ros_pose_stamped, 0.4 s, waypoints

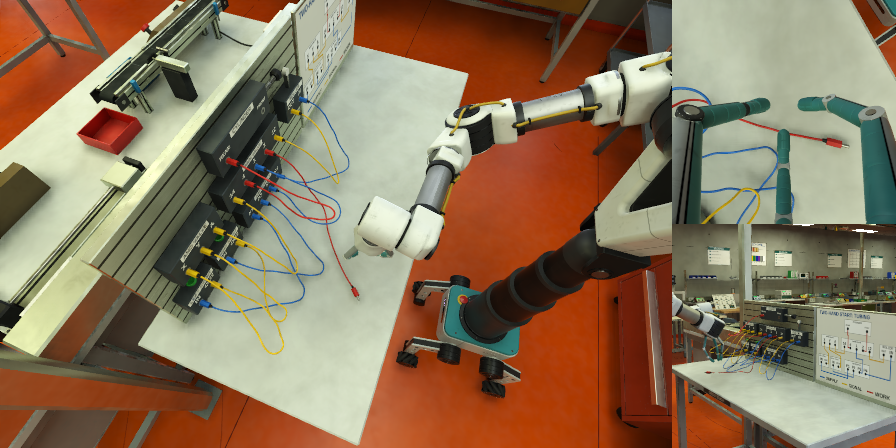R 525 120 100, 10 -27 -96, -36 89 -28, 36, tips 0 -25 200, 21 12 200, -22 12 199. Base. Camera 492 507 899, 14 -47 -87, -95 -31 2
pose: {position: {x: 0.5254, y: 0.1199, z: 0.1005}, orientation: {x: -0.187, y: 0.972, z: -0.142, w: 0.024}}
gripper: {position: 0.0364}
thumb: {thumb_x: 0.0000, thumb_y: -0.0246, thumb_z: 0.1998}
index: {index_x: 0.0213, index_y: 0.0122, index_z: 0.1996}
middle: {middle_x: -0.0216, middle_y: 0.0120, middle_z: 0.1993}
base: {forward: 0.0000, left: 0.0000, turn_left: 0.000}

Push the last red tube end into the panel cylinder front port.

pose: {position: {x: 0.5283, y: 0.1439, z: 0.0904}, orientation: {x: 0.158, y: 0.983, z: -0.090, w: -0.017}}
gripper: {position: 0.0361}
thumb: {thumb_x: 0.0000, thumb_y: -0.0246, thumb_z: 0.1999}
index: {index_x: 0.0213, index_y: 0.0121, index_z: 0.1996}
middle: {middle_x: -0.0216, middle_y: 0.0124, middle_z: 0.1994}
base: {forward: 0.0001, left: 0.0001, turn_left: 0.000}
